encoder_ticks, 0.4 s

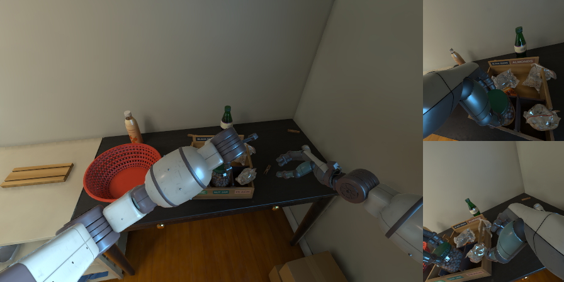R joints 38 58 -47 106 60 -22 66, 675 -194 943, 12 81 -58, 99 -17 -2, 50, tips 21 23 153, 30 93 155, 6 93 155. L joints 48 22 -49 108 4 -106 90, 676 52 936, 11 -14 -98, -74 -67 1, 68, tips 21 -5 153, 30 -94 154, 5 -93 155. Torso joints 546. Base. Head 8 42. Camera 141 12 1533, 74 10 -67, 14 -99 0
2481,2713,1518,3255,2733,1798,2796,50,21,23,153,30,93,155,6,93,155,2595,2294,1486,3279,2099,843,3075,68,21,-5,153,30,-94,154,5,-93,155,546,0,0,2048,2139,2525

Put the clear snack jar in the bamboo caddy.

2481,2713,1518,3255,2733,1799,2796,50,22,22,153,30,93,155,6,93,155,2565,2296,1474,3249,2076,895,3091,53,22,-23,153,29,-83,152,6,-87,153,547,0,0,2048,2139,2525
